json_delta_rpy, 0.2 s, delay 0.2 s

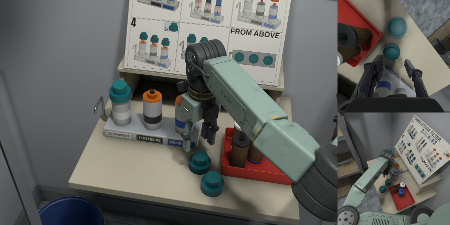R 590 107 93, 1 1 -100, 56 83 1, 55. Base. Camera 398 799 791, 28 -71 -65, -93 -38 1

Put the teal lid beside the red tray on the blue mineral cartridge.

{"arm": {"position": {"x": 0.0, "y": 0.4, "z": -0.3}, "rotation": {"roll": -0.1, "pitch": 0.1, "yaw": 0.2}}}
